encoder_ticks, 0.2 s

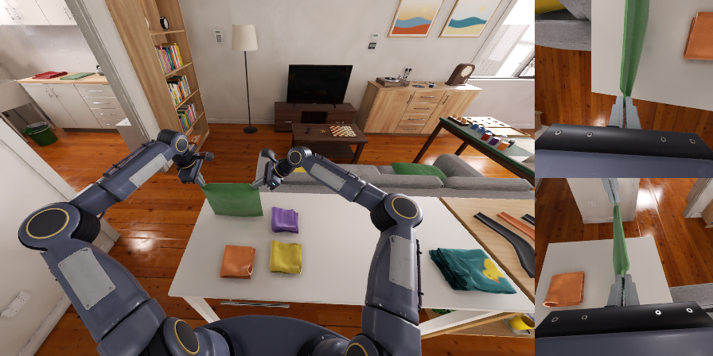R joints 15 70 75 72 -53 60 -43, 579 81 1095, 9 71 -70, 100 -3 9, 3. L joints 45 51 79 75 -68 86 -65, 575 303 1097, 21 -9 -97, -98 -2 -21, 3. Torso joints 574. Base. Camera 58 6 1596, 75 4 -66, 5 -100 0
2222,2843,2900,2864,1443,2732,1555,3,2560,2624,2943,2900,1273,3031,1307,3,574,0,0,2048

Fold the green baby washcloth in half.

2248,2838,2888,2932,1422,2692,1588,2,2603,2618,2949,2967,1273,3001,1331,0,574,0,0,2048
